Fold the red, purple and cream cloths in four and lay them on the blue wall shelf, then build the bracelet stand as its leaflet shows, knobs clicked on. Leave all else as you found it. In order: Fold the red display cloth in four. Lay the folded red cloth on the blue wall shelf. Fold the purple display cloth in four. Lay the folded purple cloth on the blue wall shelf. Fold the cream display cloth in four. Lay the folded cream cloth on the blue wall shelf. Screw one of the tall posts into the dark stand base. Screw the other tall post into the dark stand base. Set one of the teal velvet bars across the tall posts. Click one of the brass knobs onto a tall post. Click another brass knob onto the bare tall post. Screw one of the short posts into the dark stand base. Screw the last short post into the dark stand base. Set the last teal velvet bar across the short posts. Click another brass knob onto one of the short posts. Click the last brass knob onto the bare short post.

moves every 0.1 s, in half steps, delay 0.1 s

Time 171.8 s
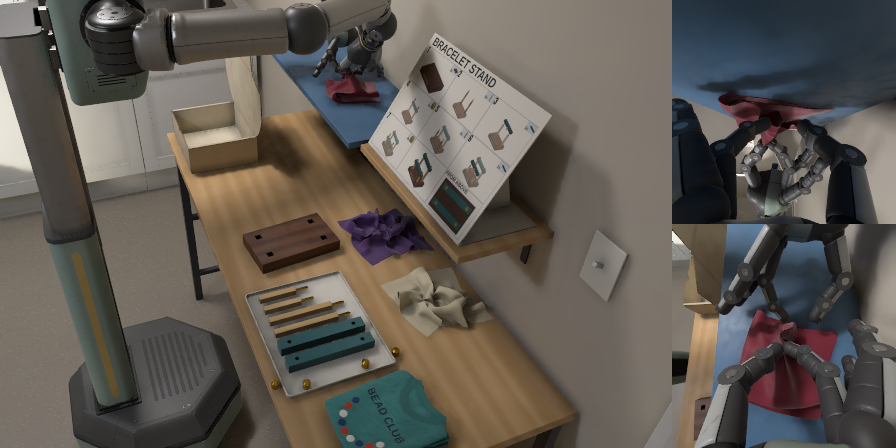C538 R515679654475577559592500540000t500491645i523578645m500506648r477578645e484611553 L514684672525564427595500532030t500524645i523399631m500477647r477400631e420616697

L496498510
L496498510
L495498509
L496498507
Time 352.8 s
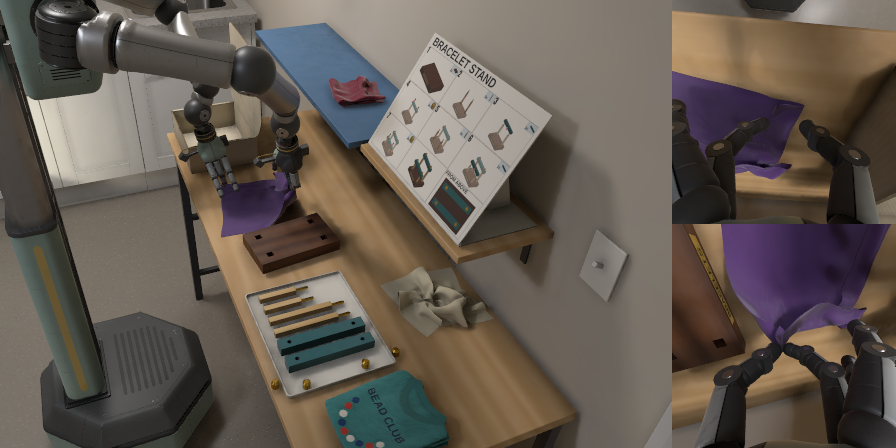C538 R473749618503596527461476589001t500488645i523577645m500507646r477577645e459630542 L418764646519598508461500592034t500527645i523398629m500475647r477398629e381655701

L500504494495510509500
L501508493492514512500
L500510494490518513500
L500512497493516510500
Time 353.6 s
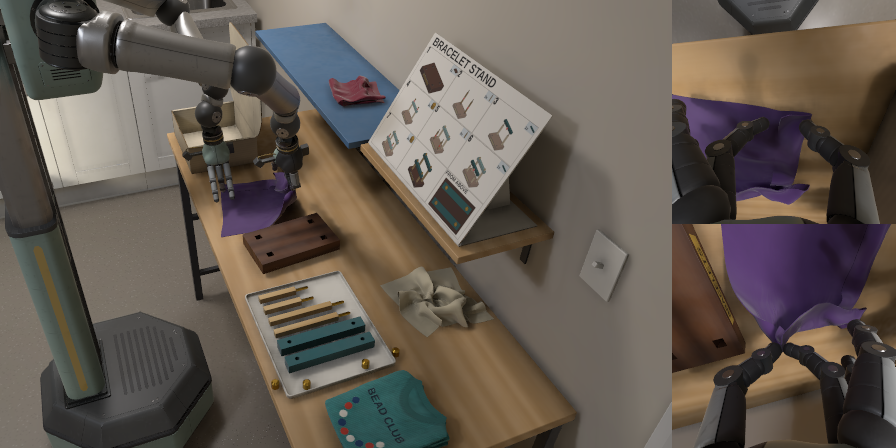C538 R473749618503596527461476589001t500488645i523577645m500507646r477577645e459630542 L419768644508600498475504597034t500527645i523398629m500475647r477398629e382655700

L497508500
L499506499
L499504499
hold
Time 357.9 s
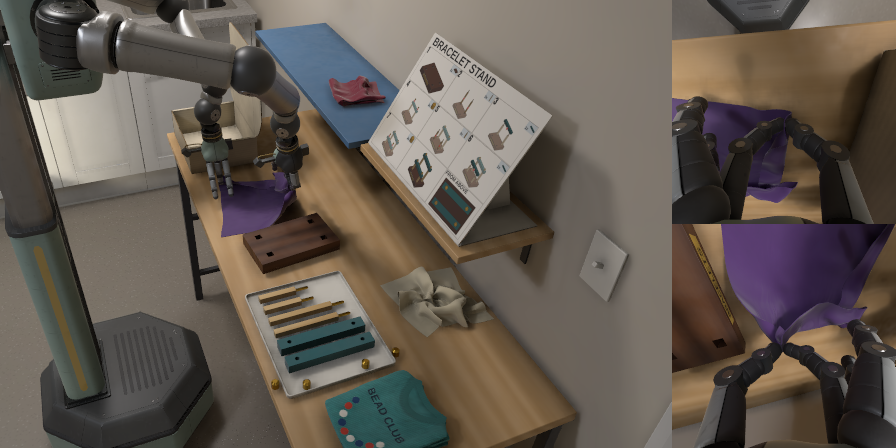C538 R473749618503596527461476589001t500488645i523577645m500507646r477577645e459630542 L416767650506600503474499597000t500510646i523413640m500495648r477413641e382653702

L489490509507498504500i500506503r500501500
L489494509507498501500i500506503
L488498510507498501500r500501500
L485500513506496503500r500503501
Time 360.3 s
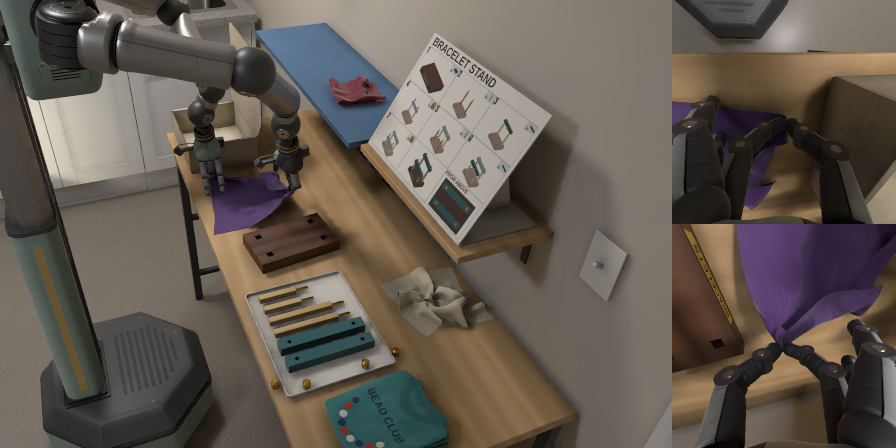C538 R473751619504596527461477589001t500488645i523577645m500507646r477577645e458631543 L408768657499599517467483593000t500509646i523423645m500495648r477422645e383655700

R503514508500502497500 L499504499503500497500
R502514507498500496500 L499504499501500496500
R504514507 L499504499
R503514506500500497500 L497504500501500499500
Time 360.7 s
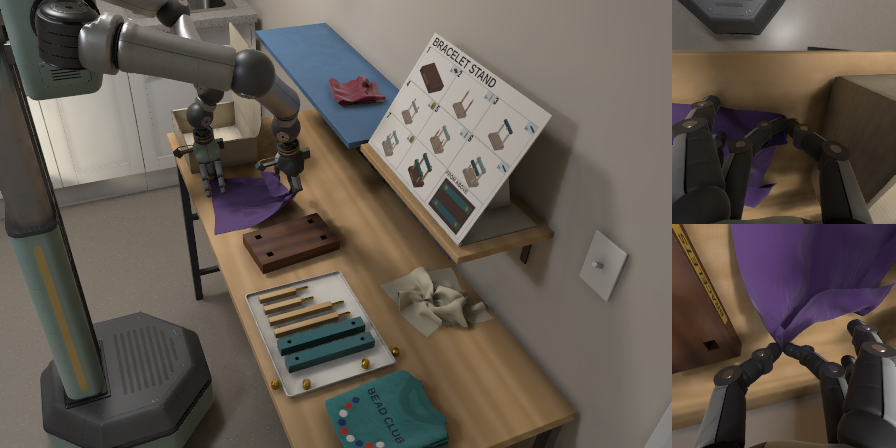C538 R474754621506596526461478589001t500488645i523577645m500507646r477577645e458633546 L408769657501598519467483593000t500509646i523423645m500495648r477422645e383656699

R503512506500500497500 L497504500503500497500
R500508506 L499506499
R502504504
R501502501499502499500
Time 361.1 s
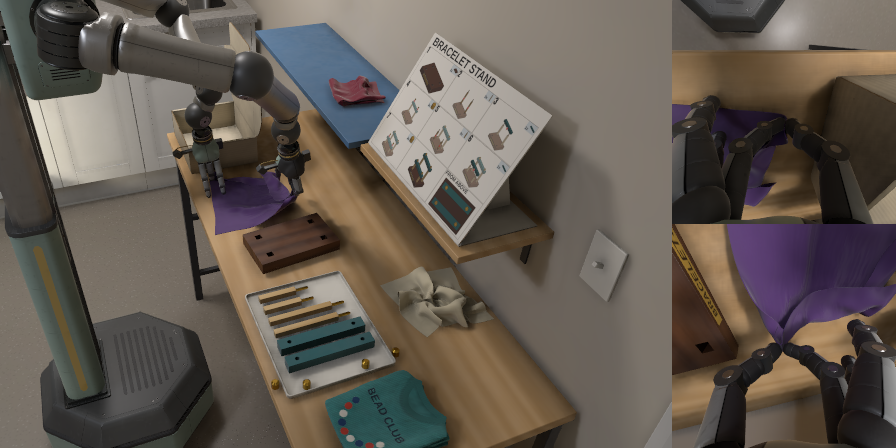C538 R475757622507596526461479589001t500488645i523577645m500507646r477577645e457635549 L408769657503598518467484593000t500509646i523422645m500495648r477422645e382656700

L499506499506500500500
hold
hold
L497504500t500491495i500498499m500515492r500498499
L497502500t500498498i500491496m500505496r500489494
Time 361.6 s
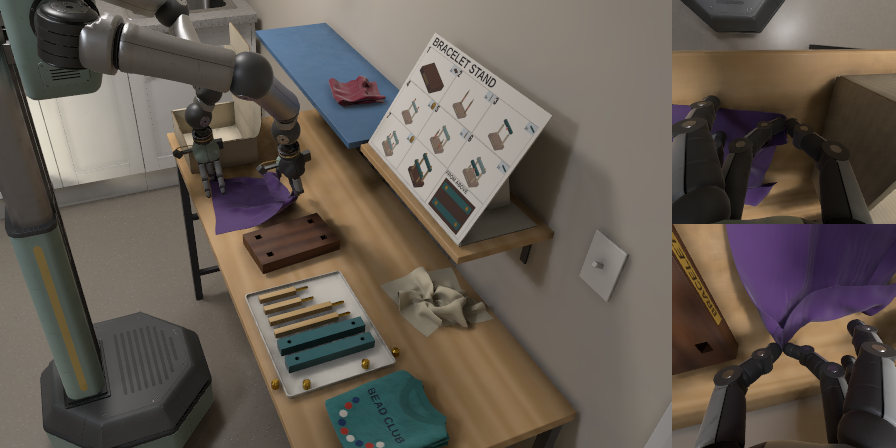C538 R475757622508596525461480590001t500488645i523577645m500507646r477577645e457636550 L408769657503598518467484593000t500509646i523422645m500495648r477422645e382656700

L497500500t500506499i500485492m500492498r500482489
L497498500t500509500i500485491m500488499r500484490
L497494500t500510500i500488491m500488499r500487491
L497494500t500506500i500487490m500493500r500491493
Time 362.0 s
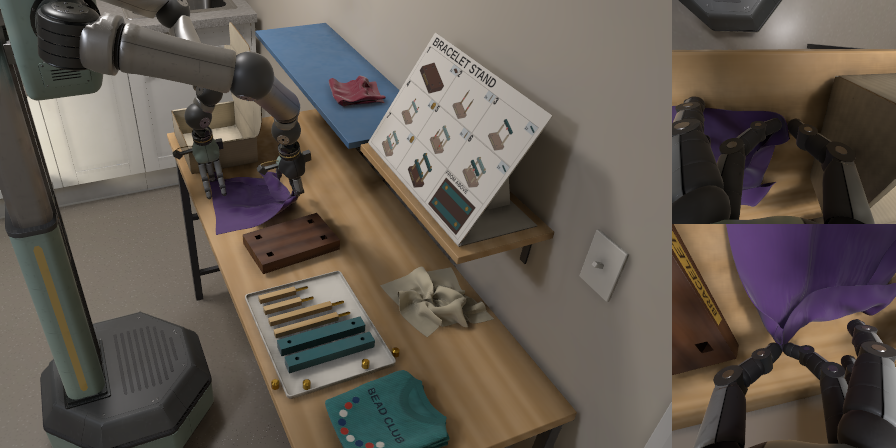C538 R476757622508596525461480590001t500488645i523577645m500507646r477577645e457636549 L408769658503598520467482593010t500515645i523408637m500487646r477405635e382656699

Li500491493r500494495
hold
hold
L499496499501500499500e507494498
L499492499503500497500
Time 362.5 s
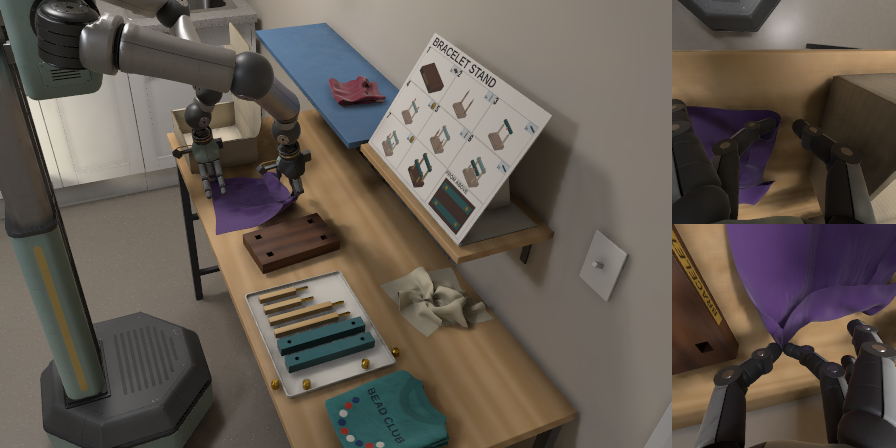C538 R476757622508596525461480590001t500488645i523577645m500507646r477577645e457636549 L408769658503598520467482593019t500519645i523398629m500483646r477398629e383656699

L500488497505502494500
L498484496508502491500
L500480494511504486500
L500478494512504484500
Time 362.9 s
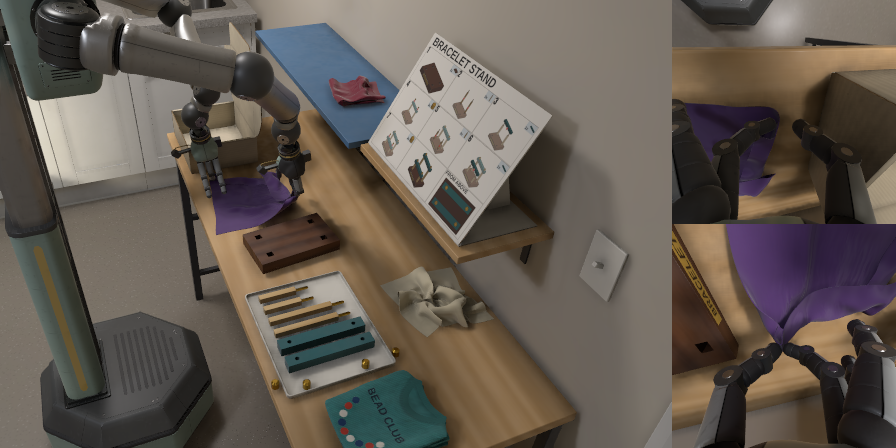C538 R476757622508596525461480590001t500488645i523577645m500507646r477577645e457636549 L408767657507597524467480592019t500519645i523398629m500483646r477397629e384655698

L500478494512504487500
L500482494510504490500
L498488496507502493500
L499492499505500494500
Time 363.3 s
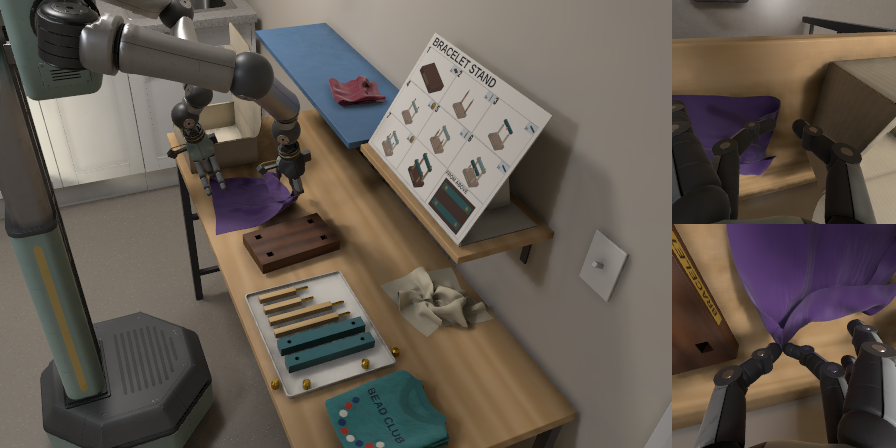C538 R476757622508596525461480590001t500488645i523577645m500507646r477577645e457636549 L409762656517593531468475591019t500519645i523398629m500483646r477397629e386656695

hold
hold
hold
hold
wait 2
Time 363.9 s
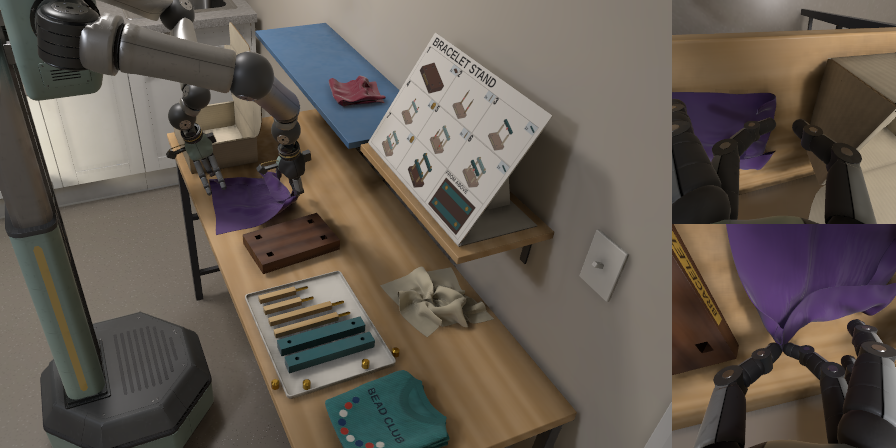C538 R476757622508596525461480590001t500488645i523577645m500507646r477577645e457636549 L409762656520592533467474591019t500519645i523398629m500483646r477397629e387656694

L500496497500498500500t500502500m500498500
L503496500500494500500t500506500m500494500
L508494500497488500500
L511490500496484499500t500504500e513482498
L518486501494478497500e522470494
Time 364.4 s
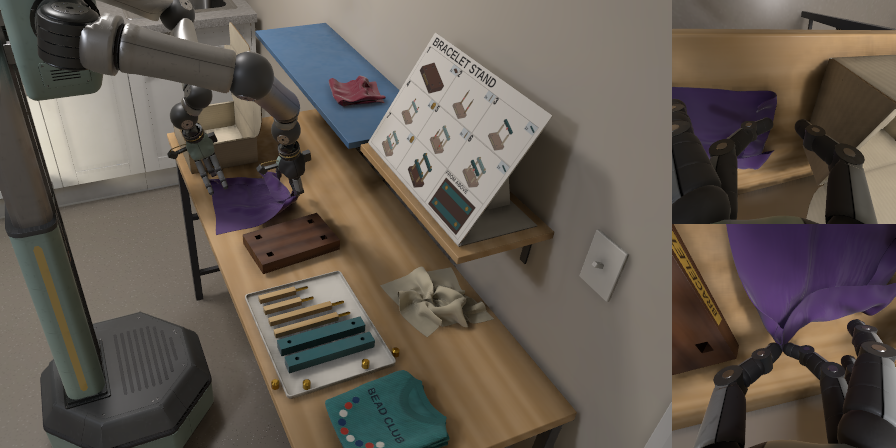C538 R475757622508596525461480590001t500488645i523577645m500507646r477577645e457636549 L410761656518592534463475589027t500523645i523398629m500479646r477397629e387656694

L523486499493472499500e527466492
L524486501493470499500e522470494
L523486502493468499500e513480498
L523488502491468497500
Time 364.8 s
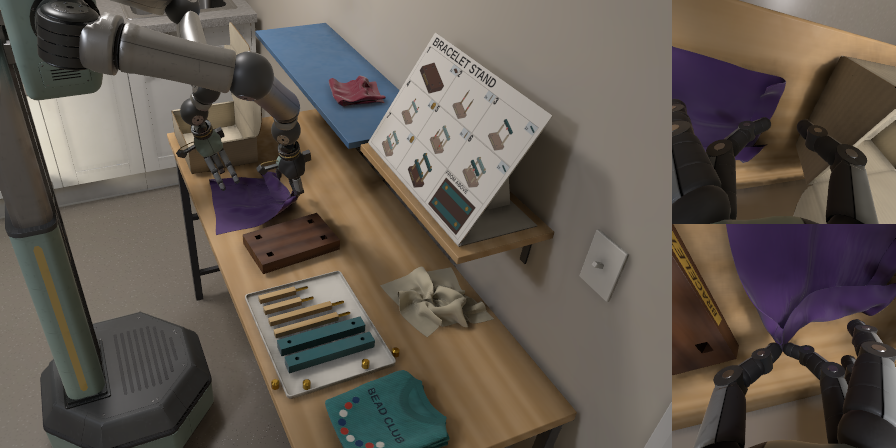C538 R475757622508596525461480590001t500488645i523577645m500507646r477577645e457636549 L415758657513594532446479582030t500525645i523398629m500477646r477397629e392650692

R497498500 L524490504493470496500
L523494505494470497500e508488497
L521498504496470496500e517480491
L523498502497470494500e512490490
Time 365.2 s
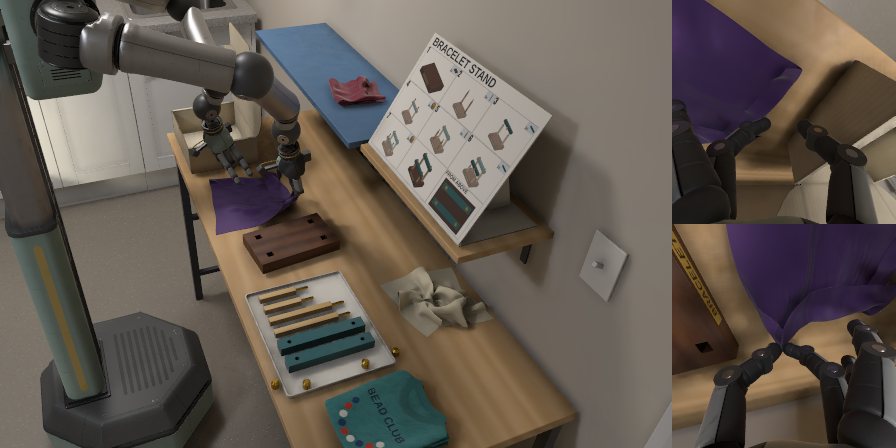C538 R475757622508596525461480590001t500488645i523577645m500507646r477577645e457636549 L420757657507595530428484568030t500525645i523397629m500477646r477397629e393648692

L521498501498470493500e505502491
L520498502500468492500
L519500504500470492500
L520500505500470492500
